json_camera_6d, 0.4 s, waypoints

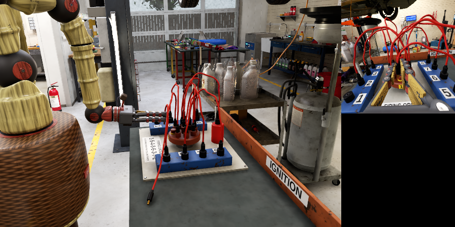R -39 9 1117, 98 3 19, 16 40 -90, 13. Base. Camera 548, -4 -94 -34
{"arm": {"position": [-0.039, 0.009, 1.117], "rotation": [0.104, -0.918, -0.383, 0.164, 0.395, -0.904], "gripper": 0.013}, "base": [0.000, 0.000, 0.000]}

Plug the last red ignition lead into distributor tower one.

{"arm": {"position": [-0.001, 0.020, 1.127], "rotation": [0.007, -0.948, -0.318, 0.245, 0.310, -0.919], "gripper": 0.000}, "base": [0.000, 0.000, 0.000]}
